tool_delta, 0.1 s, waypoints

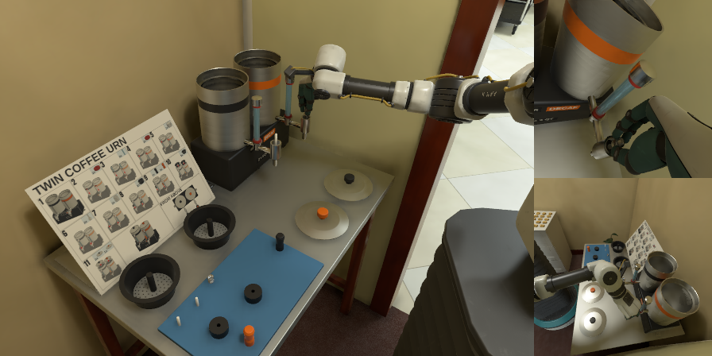R 125 621 1078, 0 100 0, -23 0 97, 8, tips 15 35 124, 24 57 125, 7 59 125, -10 41 61, -21 40 55. Base. Camera 833, 0 64 77, 100 -1 0

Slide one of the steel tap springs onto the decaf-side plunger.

R500499509500500500492t501505499i499498499m500499499r500500500l501500501 B500500500
